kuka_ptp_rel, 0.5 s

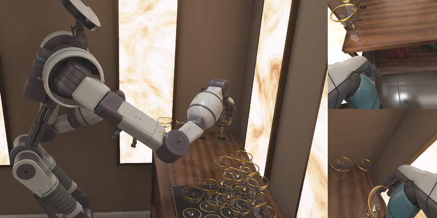R joints 75 24 -42 89 44 -75 9, 850 -50 938, 2 1 -100, 85 52 2, 73, tips 22 12 153, 30 107 155, 6 105 154. L joints 5 14 4 136 24 -104 23, 365 210 747, -42 -26 -87, -89 -8 46, 119, tips 21 14 152, 30 -130 154, 6 -130 154. Torso joints 467. Base. Camera -86 -1654 1732, 32 87 -38, 94 -33 4

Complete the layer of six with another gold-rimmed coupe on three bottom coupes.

R: PTP_REL {A1 -2.86, A2 10.99, A3 5.76, A4 10.53, A5 12.47, A6 -3.93, A7 -8.56}
R: GRIP(58.3)
